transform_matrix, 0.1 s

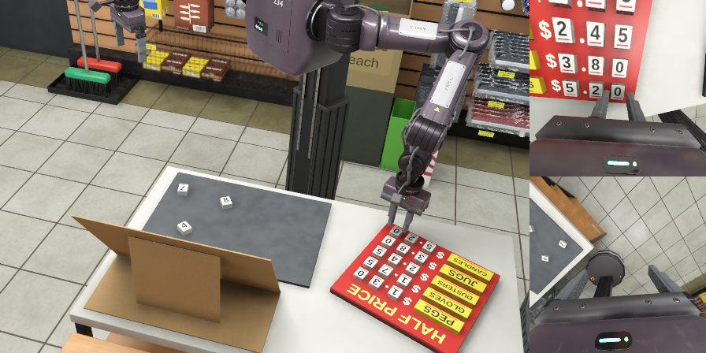R 463 -201 332, 0 0 -100, 0 -100 0, 110. L 131 551 53, 0 0 -100, 24 -97 0, 31. Base. Camera 1156 1171 1084, -52 -59 -62, -77 63 5
right matrix: 1.000 0.001 -0.001 0.463 0.001 -1.000 -0.001 -0.201 -0.001 0.001 -1.000 0.332; gripper: 0.110
left matrix: 0.970 0.242 0.002 0.131 0.242 -0.970 -0.002 0.551 0.001 0.003 -1.000 0.053; gripper: 0.031
base: 0.000 0.000 0.000

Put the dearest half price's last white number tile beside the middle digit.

right matrix: 1.000 0.000 -0.001 0.462 0.000 -1.000 0.000 -0.201 -0.001 0.000 -1.000 0.331
left matrix: 0.970 0.242 0.000 0.139 0.242 -0.970 -0.004 0.543 -0.001 0.003 -1.000 0.085; gripper: 0.071
